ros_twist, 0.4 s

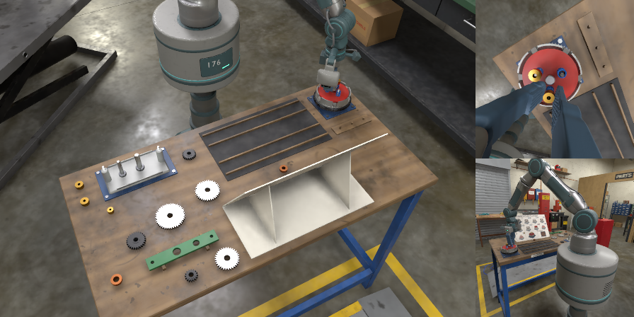R 548 238 85, 1 0 -100, 64 -77 0, 18. Base. Camera 1384 -624 1084, -55 32 -77, 52 86 -1

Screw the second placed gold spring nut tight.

twist: {linear: {x: 0.001, y: 0.001, z: 0.006}, angular: {x: 0.00, y: 0.00, z: 0.00}}
gripper: {position: 0.033}
cmd_vel: {linear: {x: 0.000, y: 0.000}, angular: {z: 0.000}}
